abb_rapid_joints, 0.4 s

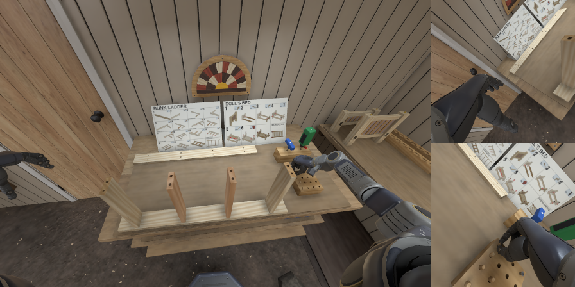R joints 61 63 -92 39 109 -43 -61, 566 -463 894, 0 0 -100, 92 38 0, 0, tips 15 38 124, 16 57 125, 6 44 68, -10 40 61, -21 40 55. L joints 84 65 -43 75 75 -95 -41, 419 548 1168, 0 0 -100, -95 30 0, 94, tips 15 8 124, 21 -102 126, 4 -101 125, -12 -102 121, -28 -100 105. Torso joints 727. Base. Head -4 45. Camera 115 -5 1591, 70 -5 -71, -7 -100 0
T_ROB_R: MoveAbsJ [60.9,62.6,-92.4,39.1,108.7,-43.2,-61.4], vmax, fine, tool0;
T_ROB_R: g_MoveTo 0.0;
T_ROB_R: Set_thumb [14.9,38.3,124.2];
T_ROB_R: Set_index [16.3,57.0,125.4];
T_ROB_R: Set_middle [6.2,44.2,68.3];
T_ROB_R: Set_ring [-9.9,40.2,61.1];
T_ROB_R: Set_little [-21.3,40.1,54.9];
T_ROB_L: MoveAbsJ [83.7,64.7,-43.2,74.8,74.6,-95.1,-41.0], vmax, fine, tool0;
T_ROB_L: g_MoveTo 94.2;
T_ROB_L: Set_thumb [15.1,7.8,124.3];
T_ROB_L: Set_index [20.7,-101.7,125.5];
T_ROB_L: Set_middle [3.8,-100.9,125.0];
T_ROB_L: Set_ring [-12.5,-102.1,121.4];
T_ROB_L: Set_little [-27.7,-100.0,104.7];
Set_torso [727.2];
Set_base [0.0,0.0,0.0];
Set_head [-4.0,44.9];

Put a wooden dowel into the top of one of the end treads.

T_ROB_R: MoveAbsJ [62.5,64.3,-92.9,42.4,107.4,-43.9,-58.3], vmax, fine, tool0;
T_ROB_R: Set_thumb [15.9,45.2,122.2];
T_ROB_R: Set_index [17.2,51.0,123.3];
T_ROB_R: Set_middle [6.3,44.2,66.0];
T_ROB_R: Set_ring [-9.9,41.1,59.3];
T_ROB_R: Set_little [-21.1,40.6,53.8];
T_ROB_L: g_MoveTo 94.4;
T_ROB_L: Set_thumb [15.0,8.2,124.4];
T_ROB_L: Set_index [20.7,-101.7,125.6];
T_ROB_L: Set_middle [3.8,-100.5,125.2];
T_ROB_L: Set_ring [-12.4,-102.2,121.2];
T_ROB_L: Set_little [-28.1,-101.0,104.6];
